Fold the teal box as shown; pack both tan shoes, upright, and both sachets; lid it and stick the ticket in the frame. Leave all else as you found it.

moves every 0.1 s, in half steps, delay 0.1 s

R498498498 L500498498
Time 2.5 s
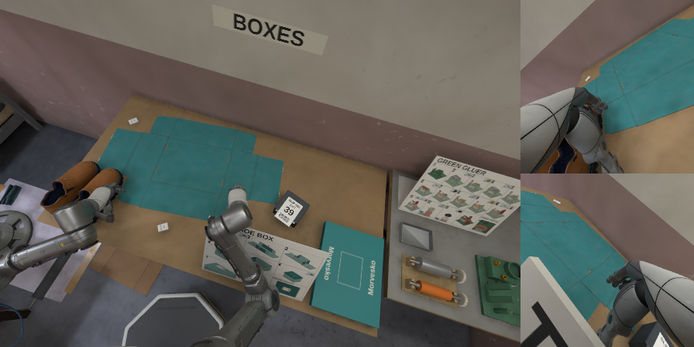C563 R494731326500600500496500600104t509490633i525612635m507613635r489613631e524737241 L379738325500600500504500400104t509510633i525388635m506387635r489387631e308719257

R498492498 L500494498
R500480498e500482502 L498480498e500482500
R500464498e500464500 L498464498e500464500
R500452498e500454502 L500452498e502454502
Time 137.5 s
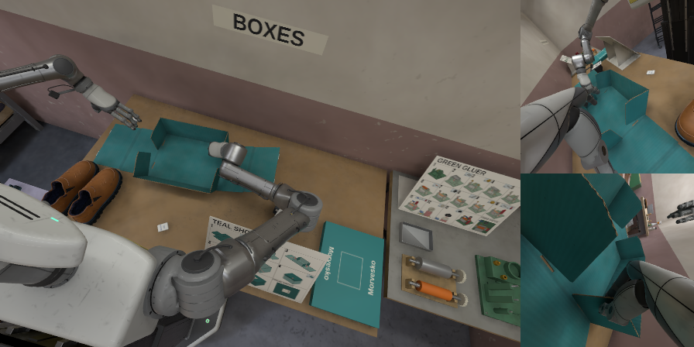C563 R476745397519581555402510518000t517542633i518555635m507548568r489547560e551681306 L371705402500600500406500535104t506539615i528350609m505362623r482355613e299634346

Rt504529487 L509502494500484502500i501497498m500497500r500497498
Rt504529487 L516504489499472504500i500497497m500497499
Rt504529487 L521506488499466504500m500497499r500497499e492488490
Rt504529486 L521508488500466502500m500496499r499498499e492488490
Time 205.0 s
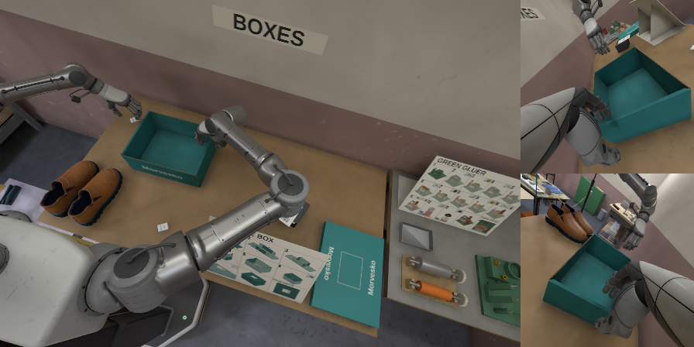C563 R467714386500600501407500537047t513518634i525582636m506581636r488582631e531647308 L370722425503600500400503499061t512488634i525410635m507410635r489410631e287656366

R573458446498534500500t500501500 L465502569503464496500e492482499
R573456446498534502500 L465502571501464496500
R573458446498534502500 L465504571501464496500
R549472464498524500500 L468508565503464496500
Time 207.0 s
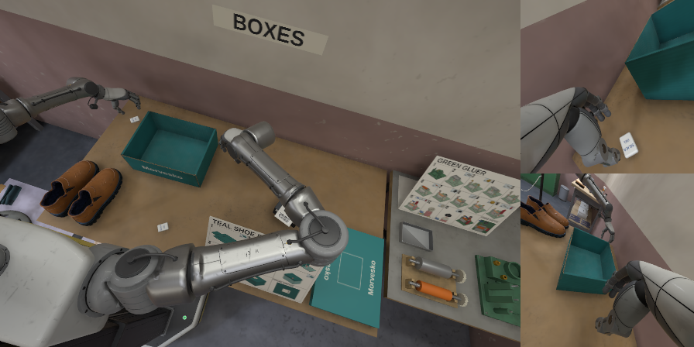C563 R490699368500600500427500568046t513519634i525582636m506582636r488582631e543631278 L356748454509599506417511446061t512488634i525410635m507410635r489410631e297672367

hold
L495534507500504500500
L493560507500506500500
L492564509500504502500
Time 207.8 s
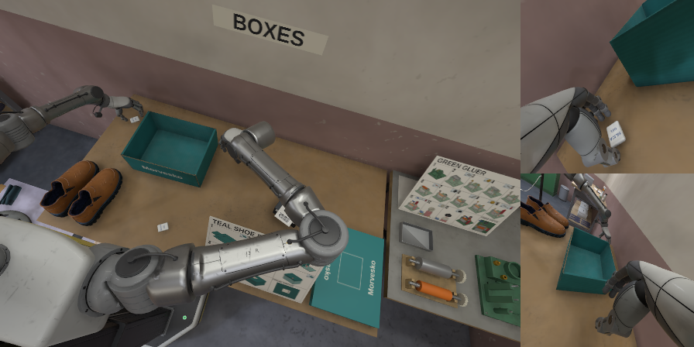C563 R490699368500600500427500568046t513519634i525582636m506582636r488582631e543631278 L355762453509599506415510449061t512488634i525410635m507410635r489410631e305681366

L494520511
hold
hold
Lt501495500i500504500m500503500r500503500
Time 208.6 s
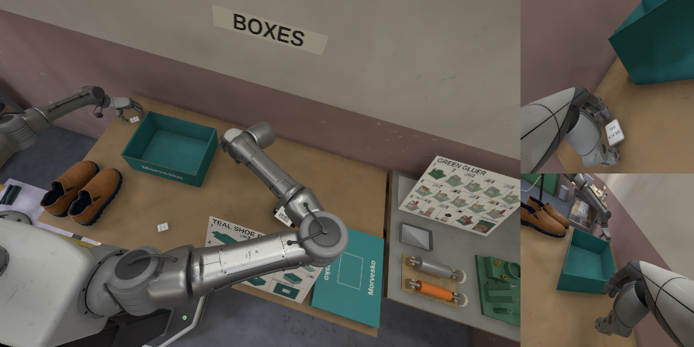C563 R490699368500600500427500568046t513519634i525582636m506582636r488582631e542632278 L355762453507600505415509448055t513487634i525415635m507415635r489415631e308681367

Li500505500r500505500
Lt500499500i500505500m500504500r500505500
Li500505500m500504500r500505500
Li500505500m500504500r500505500
Li500505500m500504500r500505500
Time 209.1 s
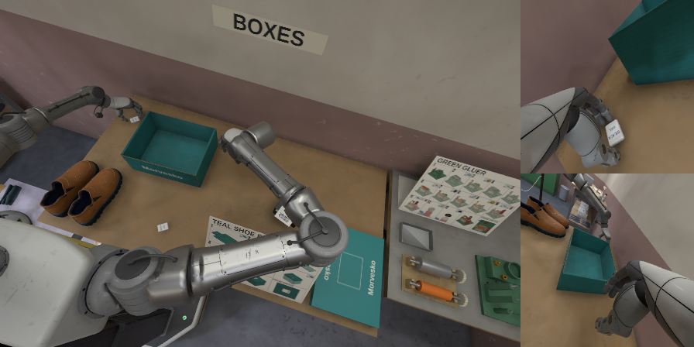C563 R490699368500600500427500568046t513519634i525582636m506582636r488582631e542632278 L355762454507600505415509448049t512487633i525423636m507422635r489423631e308681367

Li500506500m500504501r500505500
Li500506500m500504501r500505500
Li500506500m500505500r500505500
Li500506500m500506500r500505500
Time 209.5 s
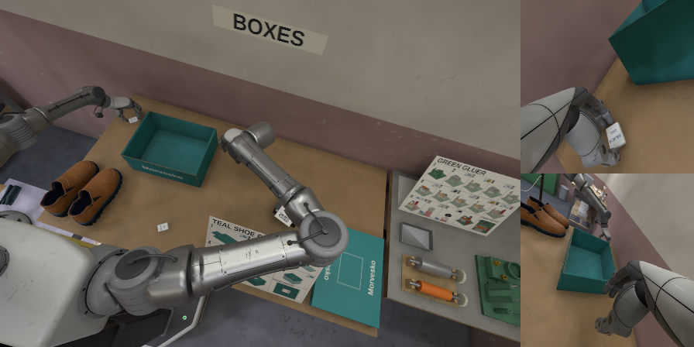C563 R490699368500600500427500568046t513519634i525582636m506582636r488582631e542632278 L355762454507600505415509448043t512488633i525430636m507427636r489429631e308681367

Li499501500m500506500r500505500
Lm500506500r500505500
Lt501495500i499503499m500501499r500505500
Lt501490500i500506499m500501499
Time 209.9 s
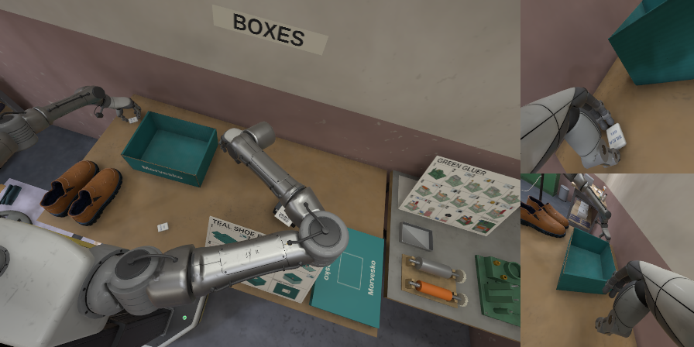C563 R490699368500600500427500568046t513519634i525582636m506582636r488582631e542632278 L355762454508600505415509448040t512488634i525431636m507432636r489435632e308682367

Lt501488500i500507499
Lt501488500m500503499r500502500
Lt501488500
Lt501489499
Lt501489499
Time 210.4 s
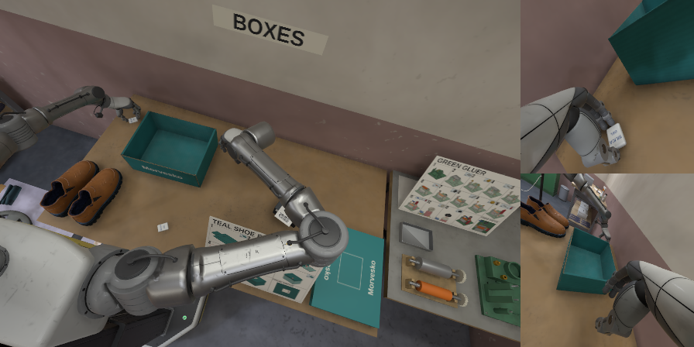C563 R490699368500600500427500568046t513519634i525582636m506582636r488582631e542632278 L355762454508600505415509448037t513487634i525433636m507432635r489439632e308682367

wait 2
L496494511
L496466511e445460500
L496438509t501490500i499506499m500506499r500502500e433442500
L497418506500502498500t501490499i499507498e433432500
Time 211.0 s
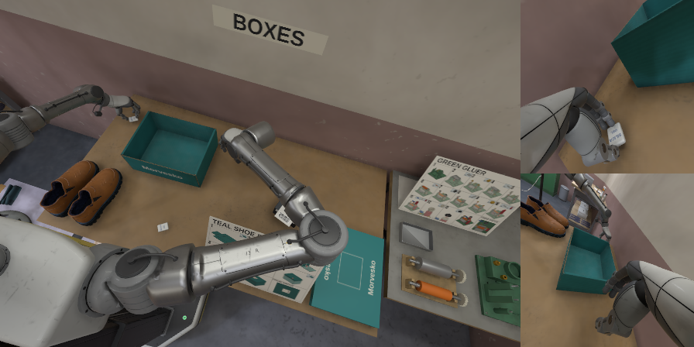C563 R490699368500600500427500568046t513519634i525582636m506582636r488582631e542632278 L355758454508600506415510448033t513483634i525435636m507431636r489439632e304679367

L495408503t500490499i499508498m499507498r500502500
R498502502 L497404504t500490499
L499404506t500490499
L501406506t500490499i499506498
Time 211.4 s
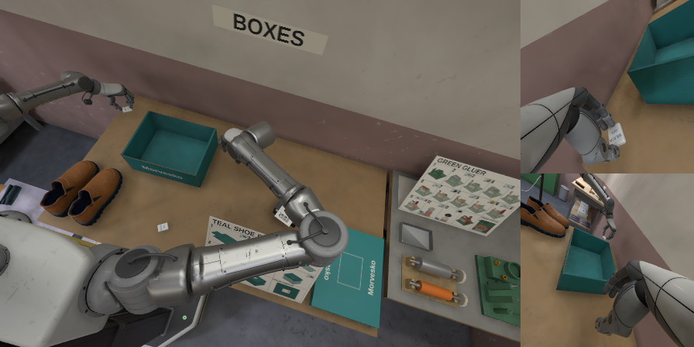C563 R490699368500600500427500568046t513519634i525582636m506582636r488582631e543631278 L355738453508599506415511449032t513483634i525436636m506432636r489441632e293667366

L509418498500496502500t500489499e462424495
L521434486501490506500t500489499e467428494
L534464470504480511500t500489499
L548490460507472516500t500489499
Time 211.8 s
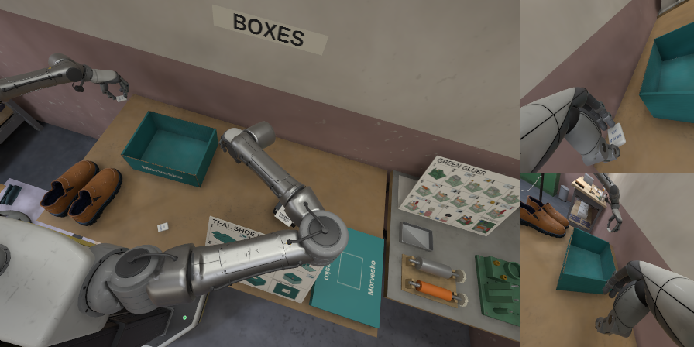C563 R490699368500600500427500568046t513519634i525582636m506582636r488582631e543631278 L358719451506600507416509446032t513483634i525437636m506433636r489441632e286654366

L558506452507470516500t500489499
L562510450507470516500t499489499
L562512452509468516500t499489499
L559510454509466516500t499489499
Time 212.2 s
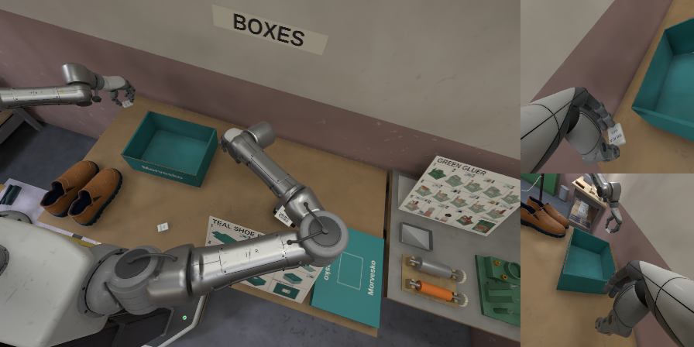C563 R490699368500600500427500568046t513519634i525582636m506582636r488582631e543631278 L369717440491599512429502429032t513483634i525437636m506433636r489441632e285653365

L560510452509468518500t499489498
L560512452509468518500t499489498
L560512452509468518500t499489498e594522533
L557510456507470518500t499490499e600514533
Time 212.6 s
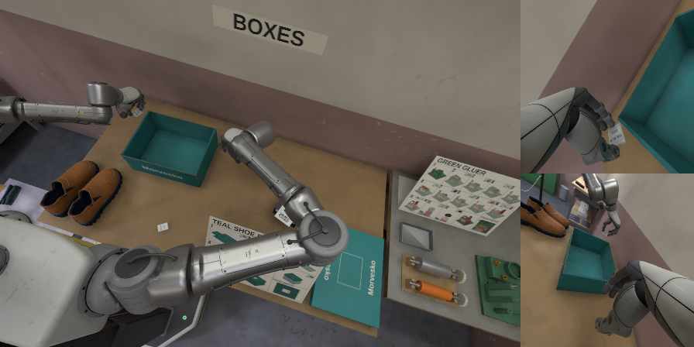C563 R490699368500600500427500568046t513519634i525582636m506582636r488582631e542631278 L382718429476596515449501414032t513483634i525437636m506433636r489441632e296661370

L533508474504480513500t498490499
L509506494t498490499
Lt498489498
Lt498489498
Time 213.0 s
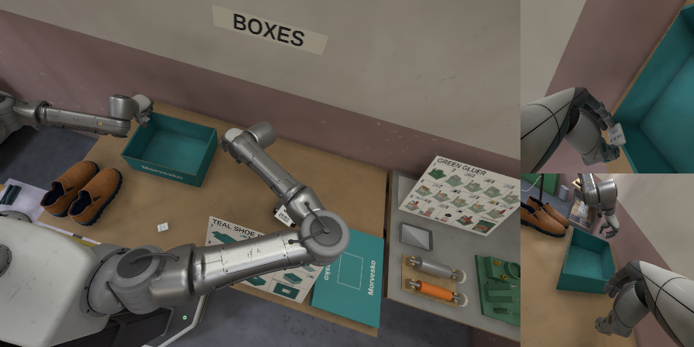C563 R491699368500600500427500568046t513519634i525582636m506582636r488582631e542631278 L390719422466593515462501407032t513483634i525437636m506433636r489441632e308664373

Lt498489498
L500504502t498489499
Lt497489499
L504506503t497490499
